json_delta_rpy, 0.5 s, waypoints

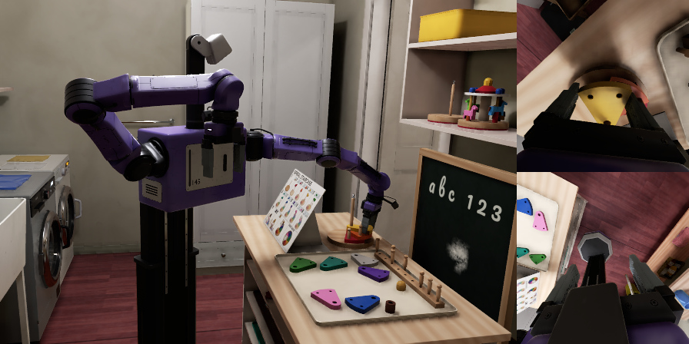R 385 -175 1259, 0 0 -100, 0 -100 0, 94. L 285 758 869, -15 -3 -99, 19 -98 0, 82. Base. Camera 1264 -973 1505, -67 71 -21, 72 69 3

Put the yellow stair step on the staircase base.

{"right": {"position": {"x": 0.4, "y": 0.5, "z": -0.1}}, "left": {"position": {"x": 1.1, "y": 0.5, "z": -1.1}, "rotation": {"roll": 0.3, "pitch": -0.7, "yaw": 0.5}, "grip": 0.99}, "base": {"forward": -0.2, "left": 0.0, "turn_left": 0.0}}
